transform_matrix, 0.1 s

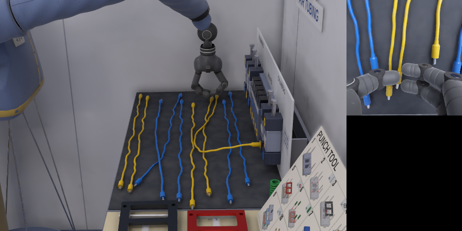R 812 200 36, 1 4 -100, -100 8 -1, 1, tips 0 -18 159, 15 5 160, -15 5 160. Base. Camera 774 -1792 821, -5 91 -40, 100 4 -3
matrix: -0.075 -0.997 0.014 0.812 -0.996 0.076 0.038 0.200 -0.039 -0.011 -0.999 0.036; gripper: 0.001; thumb: 0.000 -0.018 0.159; index: 0.015 0.005 0.160; middle: -0.015 0.005 0.160
base: 0.000 0.000 0.000

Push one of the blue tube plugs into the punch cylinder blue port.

matrix: -0.076 -0.997 0.012 0.812 -0.996 0.076 0.036 0.200 -0.037 -0.009 -0.999 0.043; gripper: 0.000; thumb: 0.000 -0.013 0.157; index: 0.015 0.003 0.158; middle: -0.015 0.004 0.159
